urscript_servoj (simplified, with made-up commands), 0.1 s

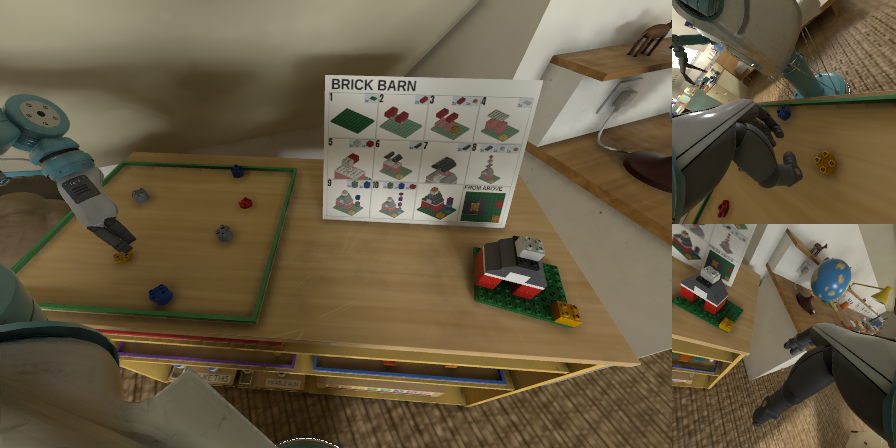R joints 19 82 27 138 78 -88 44, 455 -355 199, 0 0 -100, 100 0 0, 96, tips 15 -12 123, 21 106 124, 4 106 125. L joints 92 112 -89 95 128 -93 -123, 266 540 62, 0 -1 -100, 19 98 -1, 16, tips 18 -25 107, 17 -69 108, 6 -43 74. Torso joints 111. Base. Head 32 49. Camera 230 41 456, 56 35 -76, 53 -85 0
right: servoj([0.3306, 1.4269, 0.4715, 2.4032, 1.3554, -1.5294, 0.7597])
right: rq_move(0)
right: set_thumb([0.015, -0.012, 0.123])
right: set_index([0.021, 0.106, 0.124])
right: set_middle([0.004, 0.106, 0.125])
left: servoj([1.6022, 1.9603, -1.5615, 1.6558, 2.2288, -1.6310, -2.1483])
left: rq_move(213)
left: set_thumb([0.018, -0.025, 0.107])
left: set_index([0.017, -0.069, 0.108])
left: set_middle([0.006, -0.043, 0.074])
set_torso([0.111])
set_base([0.000, 0.000, 0.0000])
set_head([0.5593, 0.8559])

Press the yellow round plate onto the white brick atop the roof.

right: servoj([0.3305, 1.4279, 0.4710, 2.4031, 1.3553, -1.5291, 0.7601])
left: servoj([1.5873, 1.9451, -1.6022, 1.5511, 2.2131, -1.6468, -2.2605])
left: set_thumb([0.017, -0.024, 0.107])
